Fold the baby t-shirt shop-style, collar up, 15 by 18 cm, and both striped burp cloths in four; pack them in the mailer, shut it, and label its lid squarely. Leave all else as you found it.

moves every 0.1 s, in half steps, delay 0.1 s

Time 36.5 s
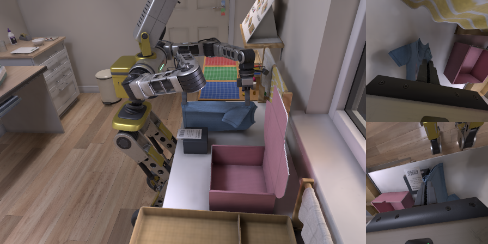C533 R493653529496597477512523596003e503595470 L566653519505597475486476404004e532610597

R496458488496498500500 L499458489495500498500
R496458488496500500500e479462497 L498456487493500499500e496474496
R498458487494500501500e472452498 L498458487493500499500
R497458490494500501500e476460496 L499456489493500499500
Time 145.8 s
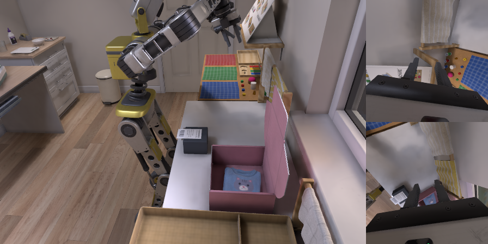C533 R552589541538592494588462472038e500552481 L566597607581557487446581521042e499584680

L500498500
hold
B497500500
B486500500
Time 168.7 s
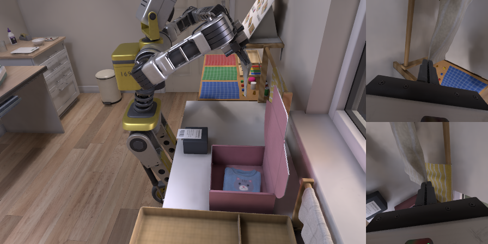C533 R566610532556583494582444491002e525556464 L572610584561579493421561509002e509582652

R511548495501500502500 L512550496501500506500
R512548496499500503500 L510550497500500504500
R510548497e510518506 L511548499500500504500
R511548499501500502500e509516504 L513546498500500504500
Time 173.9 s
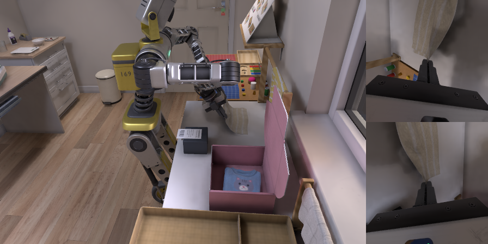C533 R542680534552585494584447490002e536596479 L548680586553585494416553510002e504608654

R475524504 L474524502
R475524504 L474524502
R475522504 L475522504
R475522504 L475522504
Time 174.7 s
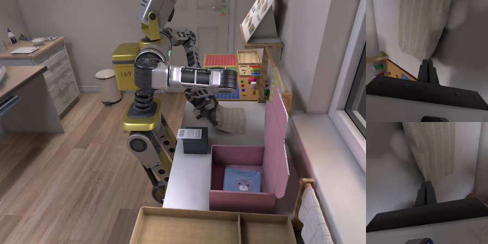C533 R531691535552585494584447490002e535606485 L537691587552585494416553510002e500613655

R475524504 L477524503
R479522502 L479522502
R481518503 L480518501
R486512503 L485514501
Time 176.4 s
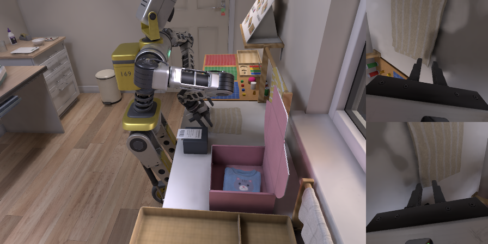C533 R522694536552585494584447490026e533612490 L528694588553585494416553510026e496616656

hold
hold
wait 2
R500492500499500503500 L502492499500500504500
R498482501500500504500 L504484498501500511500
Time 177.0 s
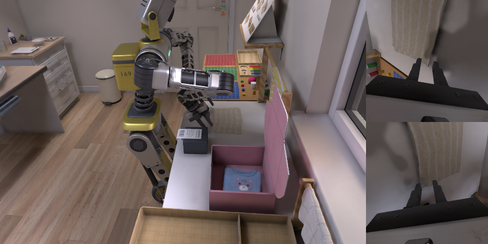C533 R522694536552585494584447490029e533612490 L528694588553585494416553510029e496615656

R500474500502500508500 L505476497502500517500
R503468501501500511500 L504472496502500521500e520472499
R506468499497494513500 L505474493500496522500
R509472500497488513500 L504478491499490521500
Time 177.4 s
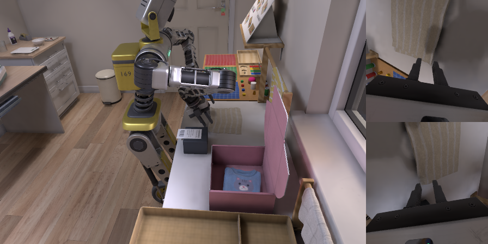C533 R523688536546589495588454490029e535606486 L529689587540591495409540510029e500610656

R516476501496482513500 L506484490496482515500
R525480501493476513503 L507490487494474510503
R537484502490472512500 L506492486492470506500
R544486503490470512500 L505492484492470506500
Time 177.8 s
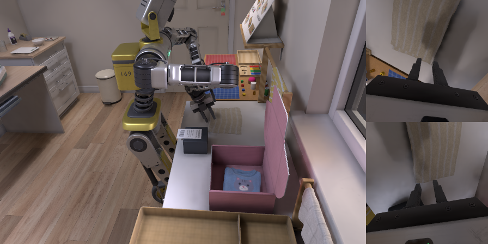C533 R526683536539592497592461504032e536600482 L531686585531595497405531497029e503610654

R547488504493470513500 L505494484492472506500
R550488502493472513500 L504496482492472506500
R553490503490472512500 L504496480492472506500
R551492504490472512500 L504496480492470506500
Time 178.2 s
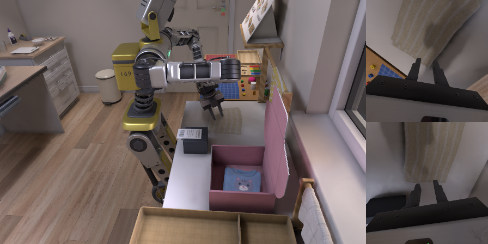C533 R536680537531595499592471526032e536592477 L532684582527596498407526474032e506612652

R550492506493470513500 L502496481492470506500
R546492506493470513500 L502498481492472506500
R538496508492470511500 L500500482492472506500
R532500511492470511500 L498500483492472506503
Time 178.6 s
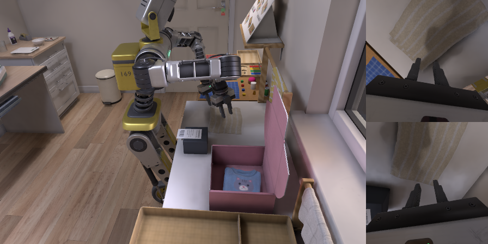C533 R548678538521598498585483550032e536589476 L532683577523597497416518450032e510615648

R527502513496470509500 L500500482493470504500e514506488
R523502515497468508500 L500502482493470504500
R523504520498468505500 L497502481495470503500
R525508523498468505500 L497502481495470503500
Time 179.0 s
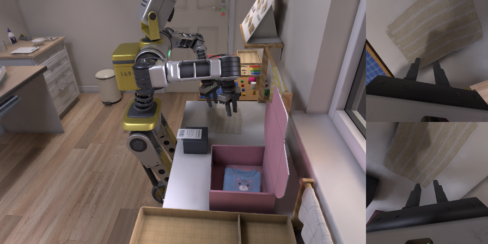C533 R554679541515599498574490567032e536591478 L532683573520598497427513433035e513616646

R524510526498468505500 L499504480494470501500
R522512527499468507500 L497506481495470503500
R521514528499468507500 L497508481495470503500
R521516528498468505500 L497508481495468503500
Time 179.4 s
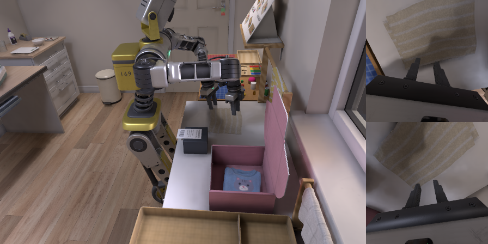C533 R559681546510599501556494583032e536595483 L531684569519598497444509417035e515620642

R516518528498468505500 L497508481494468501500
R513520527498470505500 L498510483494470501500
R514520524498470505500 L497514486495470503500
R511522521498468505500 L498514487495470503500
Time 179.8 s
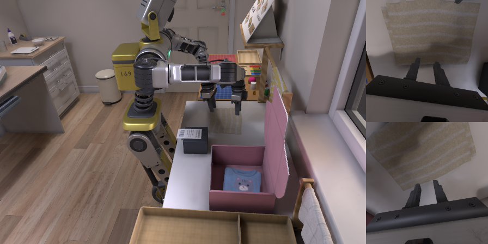C533 R563685553505600501532498595032e535602492 L531687565518598498469504405035e515626637

R507524519498470505500 L499516489494472501500
R504528516498476505500 L498518492494478501500e499510494
R503534510499486503500 L499528494496488502500
R501538506 L501536497
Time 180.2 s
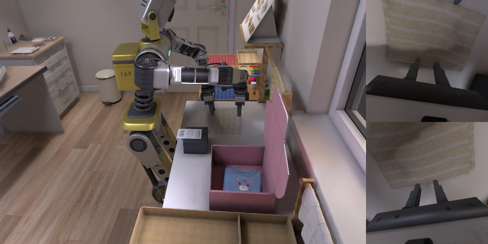C533 R564691557500600500513500599032e532609499 L530691562518598497487499401035e515629635

R502532504 L499532498
R502524504 L499524498
R501512502
L500504500
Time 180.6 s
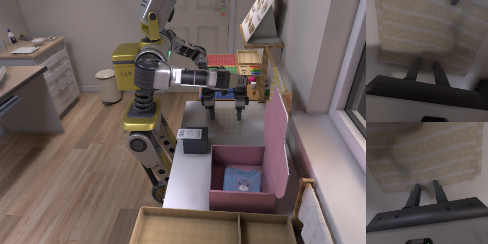C533 R565697558500600500512500599032e531612501 L530697562517598497488499401035e514631635

R500500500 L500500500500500500497
hold
hold
hold
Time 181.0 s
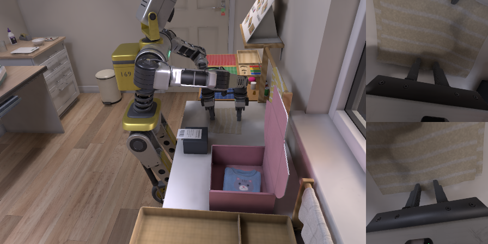C533 R565698558500600500512500599032e531613501 L530697562517599497488499401032e514631635

R500502500 L500502500
R500506500 L502504499
R500510500 L502504499500500500503
R500510500 L500504500
R500508500 L500506500500500500497
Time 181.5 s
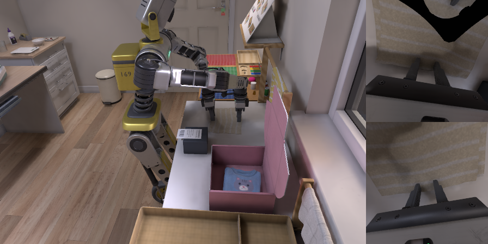C533 R565699558500600500512500599032e530614502 L531698562517598497488499401035e514632634

R500508500
R500510500 L500504500
L501504502
R498508501 L503506501
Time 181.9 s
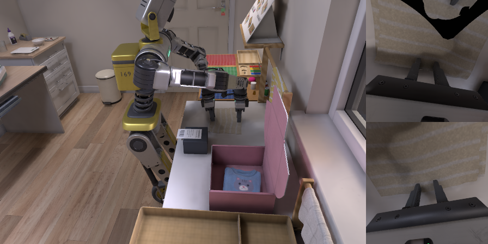C533 R565699558501600500512500599032e530614502 L530699562517598497488499401032e514632634

hold
L500506500500500500503
L498506501500500500503
R500508500501500502496 L499506503500500500493
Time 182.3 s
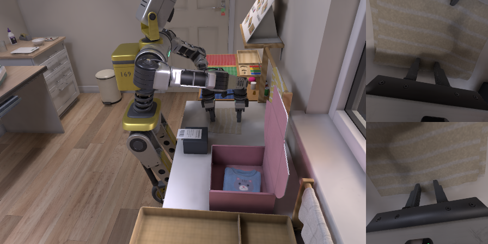C533 R565699558501600500512500599032e530614502 L531699562518598497488499401035e514632634

hold
L500508500
hold
R498508501500500500495 L501508502501500502495
hold
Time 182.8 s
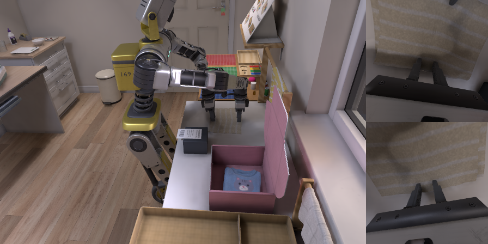C533 R565699558500600500512500599028e530614502 L531699562518598497488499401029e514632634

hold
hold
R499508498500500500494 L500508500500500500494
hold
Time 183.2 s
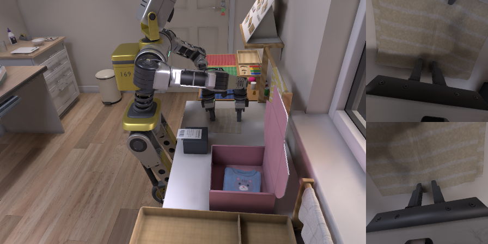C533 R565699558501600500512500599018e530614502 L531699562518598497487500401019e514632634

hold
R499510498 L499510503
R499510498499500503494 L499510503498498501495
hold
L499508503501500502500
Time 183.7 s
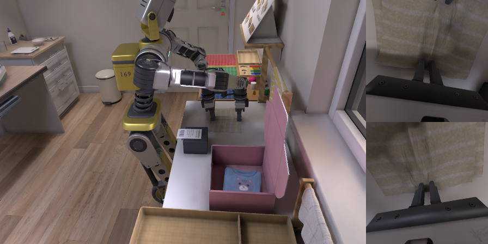C533 R565699558500600500512500599013e530614503 L531699562518598497488499401014e514632634

hold
R497508499500500500493 L498510501501500502493
R498510501500500500493 L498510501501500502493
R500510500 L499508503500500500495
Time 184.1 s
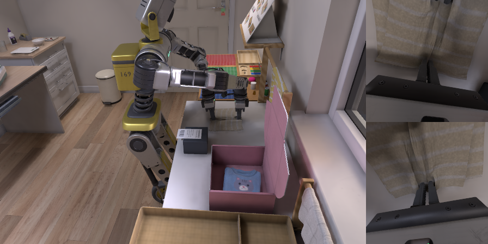C533 R565699558501600500512500599008e530614502 L531699562518598497488499401004e514632634

hold
hold
L499510503
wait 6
L499508503
R499508498
L499510503
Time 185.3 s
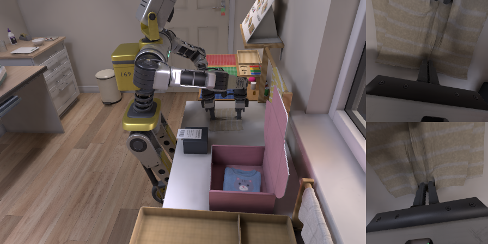C533 R565699558500600500512500599008e530614503 L531699562518598497487499401002e514632634

R500510500
hold
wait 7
R499508498
L499508503
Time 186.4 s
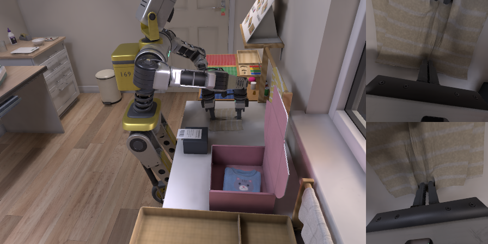C533 R565699558500600500512500599008e530614503 L531699562518598497487499401002e514632634

R500510500
L499510503
hold
hold
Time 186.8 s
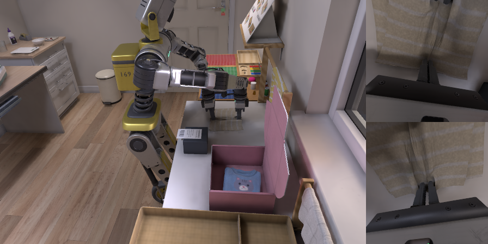C533 R565699558500600500512500599008e530614503 L531699562518598497487499401002e514632634

hold
hold
hold
hold
hold
hold
hold
hold
hold
hold
L499508503
hold
L499510503
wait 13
R499502498 L499502503
R499496498 L499496503501498502500
R500486500 L501484502
R502474499 L500472500501500502500
R500464500500498500495 L500464500
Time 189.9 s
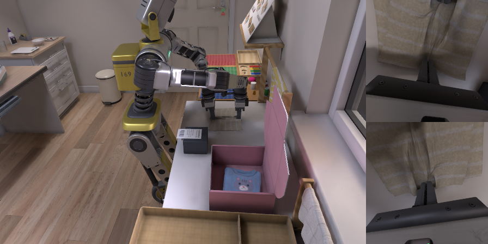C533 R565698558500600500512500599003e530613502 L531698562518598497488499401002e514632634

R500468500 L500468500
hold
L500498500
hold
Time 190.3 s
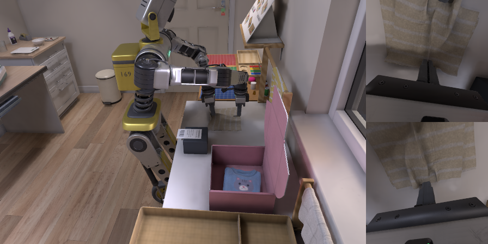C533 R565692558500600500511500599000e532609500 L531692562517599497488500401002e515630635

R500500500 L500500500
hold
R500500500500500500510
R500500500500500500509
R497500499501500502516
R493500499500500504500 L500500500499500498500
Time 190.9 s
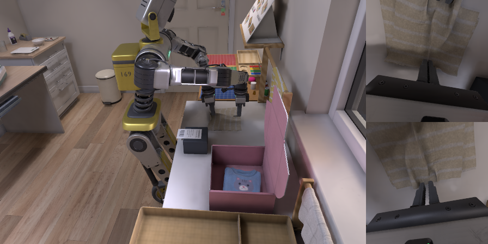C533 R565692558500600500511500599010e532609500 L531692562517599497488499401002e515630635

R491500500501500506522 L500500500500500496500
R489500501502500508500 L498502501500500496500
R488500499502500508523 L500502500499500494500
R488500499502500508500 L500500500
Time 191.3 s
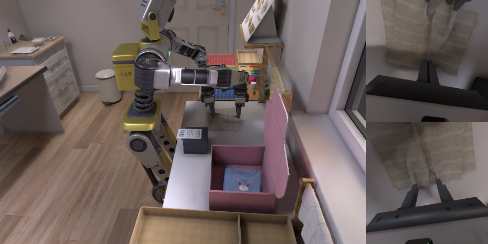C533 R563692558496600501511500599046e532609499 L531692562519598497488500401002e514630635

R488500499501500511510 L500500500498498496500
R490502498500500509500 L500500500498498496500
R488504499501500506500 L500500500500500496500
R488508499503500505500
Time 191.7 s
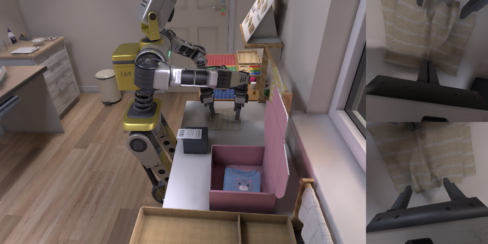C533 R561692557489599501511500599079e532611499 L531692562523597496489499401002e514631636

R491516500
R494520501499500503500
R494522501499500503500
R495518498
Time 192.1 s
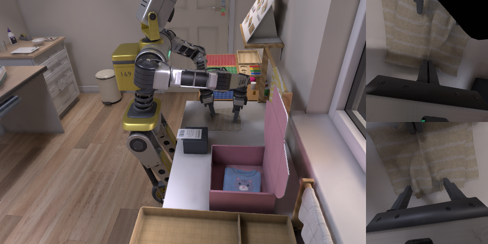C533 R559695557486599502511499599079e531613499 L531692562524597496488499401002e514631636

R497514499501500502500
hold
R498504501
hold
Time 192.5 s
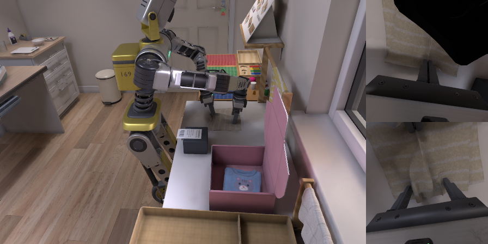C533 R558698557485599503511499599079e530615500 L531692562524597496488499401002e514631636

R500500500
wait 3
R500502500
R500506500
R498508501
R498508501
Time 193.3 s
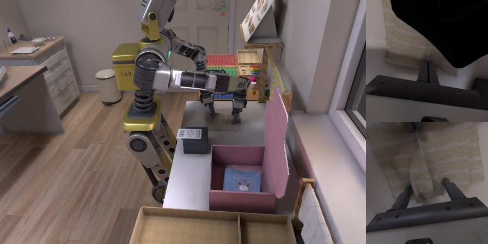C533 R558698557485599503511499599079e530615500 L531692562524597496488499401002e514631636

R499508498
R499508498
hold
R499508498500500500506
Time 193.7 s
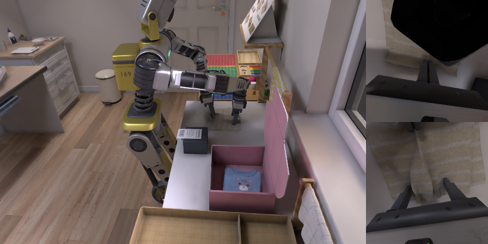C533 R558699557485599502511499599079e530616501 L531692562524597496488499401002e514631636

R498508501
R499508503501500502507
R501506506
R499506507503500501506
